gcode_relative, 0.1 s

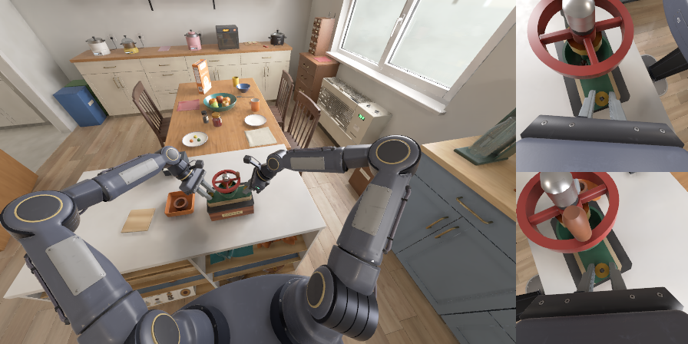R 508 -69 120, 21 51 -83, 93 -38 0, 26. L 509 88 123, -22 -50 -84, -92 39 1, 24. Base. Camera 50 -18 719, 66 -15 -73, -22 -98 0

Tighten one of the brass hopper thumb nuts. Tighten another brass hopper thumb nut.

T1 G91 G1 X0.4 Y-0.7 Z-0.4 A0.3 B-0.1 C-6.2 S17.1
T2 G91 G1 X-0.2 Y-0.1 Z-0.1 A-0.5 B0.2 C-6.7 S14.3
